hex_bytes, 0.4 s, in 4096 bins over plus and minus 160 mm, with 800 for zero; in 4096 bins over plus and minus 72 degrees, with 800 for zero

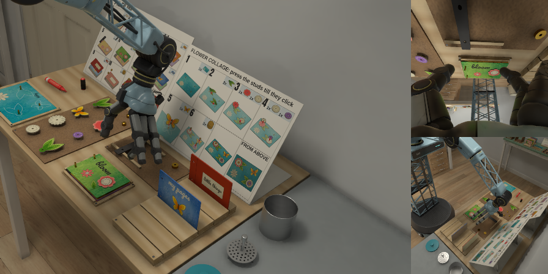R -162 768 1005, -30 90 -32, 70 -2 -72, 102, tips 0 -68 176, 30 125 157, 0 56 178, -30 125 157. Base. Camera 1666, 6 59 81, 100 -10 0

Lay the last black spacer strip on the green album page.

99071F79D7F09078018768008837FE800800800800756762800800800800800800
